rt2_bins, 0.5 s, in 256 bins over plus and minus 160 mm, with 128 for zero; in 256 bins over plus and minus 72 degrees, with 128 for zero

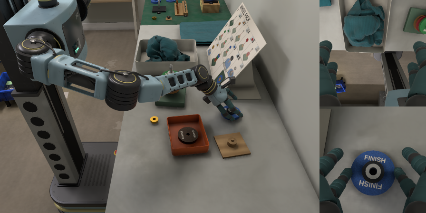R 715 -131 40, 71 -1 -71, -1 -100 0, 83, tips 18 -50 131, 19 49 131, -19 42 134, -19 -41 134. L 480 232 396, 0 0 -100, 0 -100 0, 112, tips 19 66 131, 19 -66 131, -19 -66 131, -19 66 131. Base. Camera 456 -877 716, -3 75 -66, 100 1 -3

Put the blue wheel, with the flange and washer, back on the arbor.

0 110 137 163 128 128 128 67 128 128 128 128 128 128 128 128 128 128 128 128 128 128 128 128 128 128 0 128 128 128 128 128 128 128 128 128 128 128 128 128 128 128
